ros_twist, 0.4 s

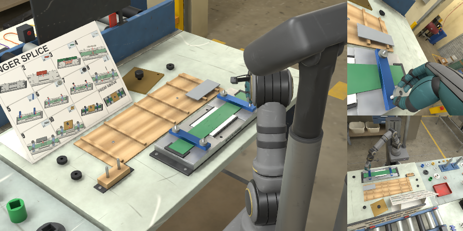R 367 -404 72, 0 -1 -100, 61 -79 1, 17, tips 12 25 105, 20 54 105, 5 55 106. Base. Camera -304 761 953, 53 -62 -58, -77 -64 -2

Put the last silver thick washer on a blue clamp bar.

twist: {linear: {x: 0.002, y: -0.001, z: -0.024}, angular: {x: 0.00, y: 0.00, z: 0.00}}
gripper: {position: 0.002}
thumb: {thumb_x: 0.000, thumb_y: 0.000, thumb_z: 0.000}
index: {index_x: 0.000, index_y: 0.000, index_z: 0.000}
middle: {middle_x: 0.000, middle_y: 0.000, middle_z: 0.000}
cmd_vel: {linear: {x: 0.000, y: 0.000}, angular: {z: 0.000}}
